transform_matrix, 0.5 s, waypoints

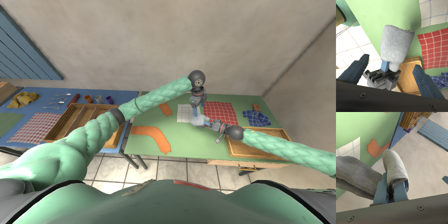R 550 -233 1025, 57 76 -31, -43 59 68, 8. L 576 -200 1121, -19 -24 -95, 80 -60 0, 85. Base. Head 0 52. Camera 137 -7 1668, 61 0 -79, 0 -100 0
right matrix: -0.704 -0.428 0.567 0.550 0.257 0.591 0.765 -0.233 -0.662 0.684 -0.306 1.025; gripper: 0.008
left matrix: 0.566 0.803 -0.188 0.576 0.764 -0.597 -0.245 -0.200 -0.309 -0.005 -0.951 1.121; gripper: 0.085
base: 0.000 0.000 0.000
head: 0.000 0.907

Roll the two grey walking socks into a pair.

right matrix: -0.593 -0.533 0.603 0.550 0.153 0.661 0.735 -0.235 -0.791 0.528 -0.310 1.025; gripper: 0.006
left matrix: 0.568 0.803 -0.182 0.576 0.763 -0.597 -0.250 -0.200 -0.309 0.003 -0.951 1.121
head: 0.003 0.907
